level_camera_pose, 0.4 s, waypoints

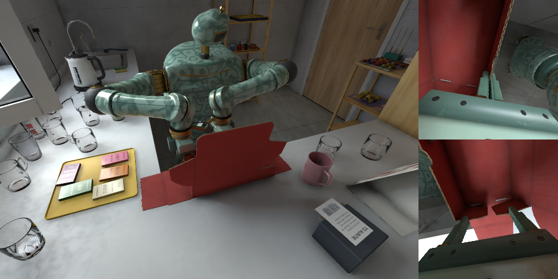R -85 478 484, 1 100 -3, 34 -3 -94, 89. L 42 508 604, 0 100 -1, -32 1 95, 2. Base. Camera 1369, 0 61 79, 100 1 0
R479619371501600497534497406089 L511627401500600499468501595002 B500500500

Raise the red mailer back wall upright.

R479623374500600499537499407090 L511628404501600499467501594000 B500500501
